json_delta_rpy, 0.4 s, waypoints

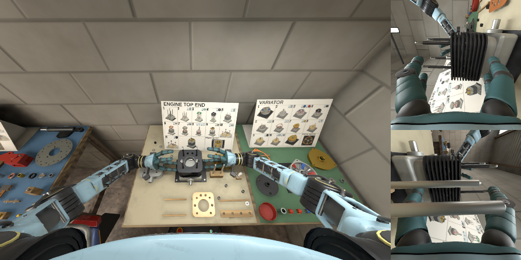R 421 -65 923, 1 100 4, 0 -4 100, 112, tips 18 -66 131, 19 66 131, -19 66 131, -19 -66 131. L 407 111 922, -1 -100 3, 0 -3 -100, 112, tips 19 66 131, 19 -66 131, -19 -66 131, -19 66 131. Base. Head 0 52. Camera 129 0 1526, 62 0 -79, 0 -100 0

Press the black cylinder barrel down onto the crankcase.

{"right": {"position": {"x": 0.1, "y": 19.2, "z": -1.5}, "index": {"index_x": 0.0, "index_y": 0.0, "index_z": 0.2}, "middle": {"middle_x": 0.0, "middle_y": -0.2, "middle_z": 0.2}, "ring": {"ring_x": 0.0, "ring_y": 0.3, "ring_z": 0.1}}, "left": {"position": {"x": 0.1, "y": -15.8, "z": -1.5}, "thumb": {"thumb_x": 0.0, "thumb_y": -0.1, "thumb_z": 0.0}, "index": {"index_x": 0.0, "index_y": 0.4, "index_z": 0.3}, "middle": {"middle_x": 0.0, "middle_y": 0.7, "middle_z": 0.1}, "ring": {"ring_x": 0.0, "ring_y": 0.3, "ring_z": -0.3}}, "base": {"forward": 0.1, "left": 0.0, "turn_left": 0.0}}
